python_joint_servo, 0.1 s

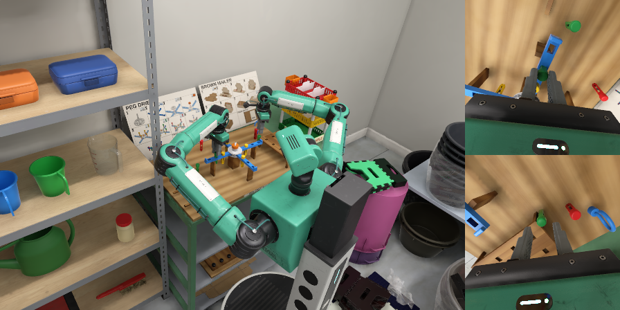R joints 122 61 -111 96 -75 95 -22, 576 -412 125, 0 0 -100, 82 -58 0, 34. L joints 112 8 -94 84 -69 91 -13, 558 -67 147, 1 -1 -100, 100 2 1, 17. Torso joints 454. Base. Camera -418 921 1166, 53 -60 -60, -71 -70 7
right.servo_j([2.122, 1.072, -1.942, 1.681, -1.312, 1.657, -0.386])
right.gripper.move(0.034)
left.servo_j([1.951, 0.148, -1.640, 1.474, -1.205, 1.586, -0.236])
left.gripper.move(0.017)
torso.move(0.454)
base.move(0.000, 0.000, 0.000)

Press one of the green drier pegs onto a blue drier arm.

left.servo_j([1.927, 0.150, -1.655, 1.492, -1.227, 1.560, -0.225])
left.gripper.move(0.000)
